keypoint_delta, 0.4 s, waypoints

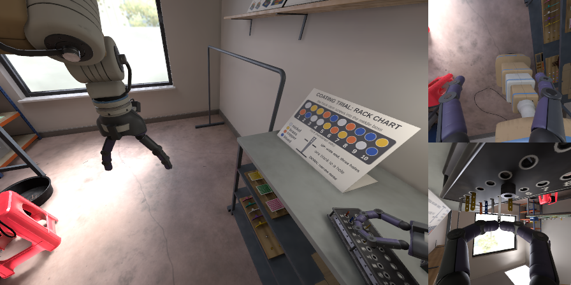R 387 433 221, -59 50 63, -73 0 -68, 0, tips 0 -9 130, 0 7 130. L -191 278 282, 0 100 0, 100 0 3, 126, tips 0 75 146, 0 -74 147. Base. Head -2 36. Camera 1336, 0 59 81, 100 0 0

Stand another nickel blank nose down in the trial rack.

R508485492518538480518538480t500505496i500493496 L500500500500500500500500500 B500500500
